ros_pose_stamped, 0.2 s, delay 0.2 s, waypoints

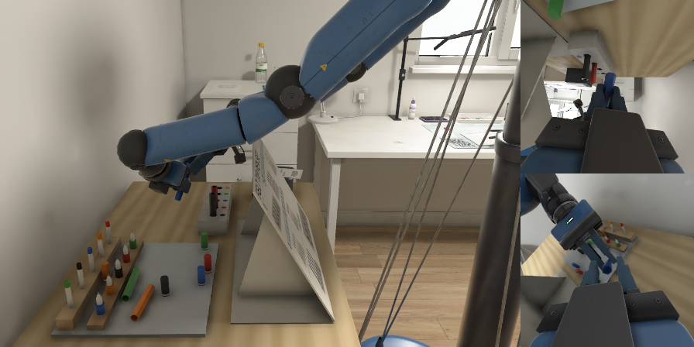R 606 228 974, 16 87 -46, 92 -31 -26, 34. L 606 263 942, 11 -76 -64, 99 8 7, 16. Base. Camera 11 1069 1345, 40 -84 -35, -90 -43 1
right_pose: {position: {x: 0.6063, y: 0.2279, z: 0.9741}, orientation: {x: -0.731, y: -0.443, z: -0.346, w: 0.386}}
right_gripper: {position: 0.0343}
left_pose: {position: {x: 0.6061, y: 0.2632, z: 0.9417}, orientation: {x: 0.623, y: 0.655, z: -0.263, w: 0.336}}
left_gripper: {position: 0.0163}
base: {forward: 0.0000, left: 0.0000, turn_left: 0.000}

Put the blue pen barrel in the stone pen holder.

right_pose: {position: {x: 0.6063, y: 0.2277, z: 0.9744}, orientation: {x: -0.734, y: -0.438, z: -0.345, w: 0.389}}
right_gripper: {position: 0.0003}
left_pose: {position: {x: 0.6060, y: 0.2627, z: 0.9415}, orientation: {x: 0.624, y: 0.657, z: -0.261, w: 0.332}}
left_gripper: {position: 0.0003}
base: {forward: 0.0001, left: -0.0001, turn_left: -0.001}
